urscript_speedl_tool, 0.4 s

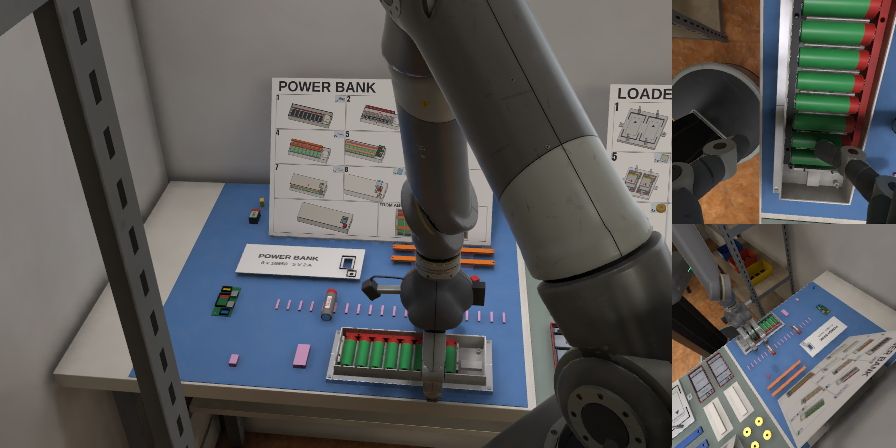R 102 818 805, -1 100 -4, 15 4 99, 66, tips 0 -47 174, 30 123 158, 0 41 173, -30 125 157. Base. Camera 860, -3 57 82, 100 5 0

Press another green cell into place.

speedl(in_tool([-0.001, 0.001, 0.014, 0.00, 0.00, 0.00]), a=5)
rq_move(131)
set_thumb([0.000, 0.000, 0.000])
set_index([0.000, 0.000, 0.000])
set_middle([0.000, 0.009, 0.004])
set_ring([0.000, 0.000, 0.000])
set_base([0.000, 0.000, 0.000])
